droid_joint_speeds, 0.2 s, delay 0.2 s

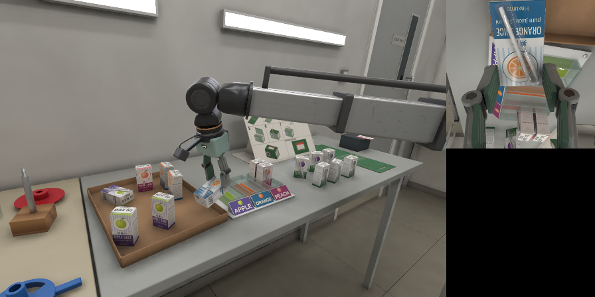R joints 40 94 162 163 -11 -102 -56, 603 -514 116, -22 -6 -97, 25 -97 1, 46. Torso joints 641. Base. Camera 906 -25 386, -52 -80 -31, -84 53 3

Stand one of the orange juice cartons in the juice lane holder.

[-0.13, -0.06, -0.049, -0.049, -0.85, 0.14, -0.75, 0.55, 0.000, 0.000, 0.000, 0.00]
